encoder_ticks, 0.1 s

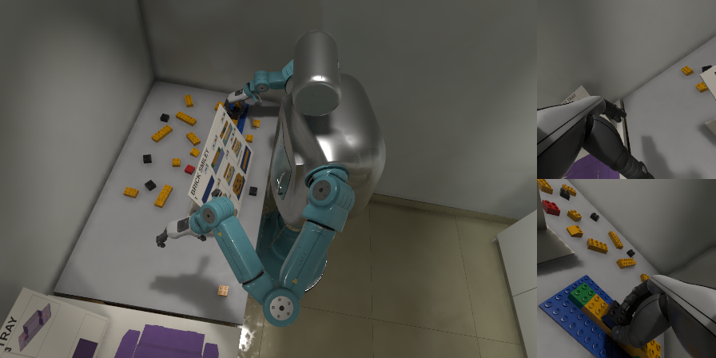R joints -47 32 32 124 36 -45 14, 251 -469 50, 0 -1 -100, 97 -25 0, 27, tips 14 24 124, 21 66 125, 4 66 126. L joints 50 52 -42 130 41 -93 55, 463 233 243, 0 0 -100, -100 0 0, 96, tips 15 12 123, 21 -106 124, 4 -106 125. Torso joints 314. Base. Camera 368 666 1232, -16 -53 -83, -99 12 11
1511,2415,2415,3455,2457,1538,2207,27,14,24,124,21,66,125,4,66,126,2616,2642,1568,3524,2515,994,2678,96,15,12,123,21,-106,124,4,-106,125,314,0,0,2048

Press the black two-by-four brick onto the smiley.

1513,2414,2411,3451,2455,1541,2206,12,15,39,120,20,58,123,4,59,123,2616,2642,1568,3524,2515,994,2678,96,15,12,123,21,-106,124,4,-106,125,314,0,0,2048
